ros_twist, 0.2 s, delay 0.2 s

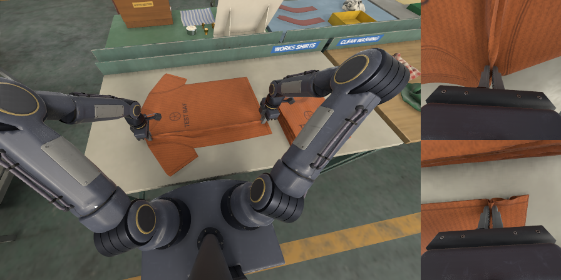R 456 -377 17, 0 1 -100, -100 0 0, 6. L 455 226 17, 0 0 -100, -100 0 0, 6. Base. Camera 37 -12 672, 47 -8 -88, -18 -98 0

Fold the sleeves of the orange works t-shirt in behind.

right_twist: {linear: {x: 0.008, y: -0.003, z: 0.075}, angular: {x: -0.02, y: 0.01, z: 0.00}}
right_gripper: {position: 0.002}
left_twist: {linear: {x: 0.009, y: 0.006, z: 0.075}, angular: {x: -0.02, y: -0.01, z: -0.02}}
left_gripper: {position: 0.001}
cmd_vel: {linear: {x: 0.000, y: 0.000}, angular: {z: 0.00}}
